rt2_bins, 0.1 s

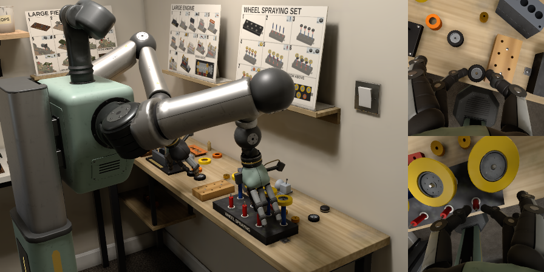R 445 -263 79, 12 -5 -99, -26 -96 2, 17, tips 0 -18 144, 23 81 144, 0 17 146, -23 81 143. L 453 122 81, 50 8 -86, 14 -99 -1, 32, tips 0 27 145, 23 -91 138, 0 -23 146, -23 -92 138. Base. Camera -371 -1229 718, 52 80 -31, 83 -56 -5

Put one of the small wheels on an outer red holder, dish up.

0 129 127 140 128 128 128 202 128 128 128 128 130 127 128 128 128 128 131 126 126 110 131 128 128 121 220 128 128 128 128 128 128 128 128 128 128 128 128 128 128 128
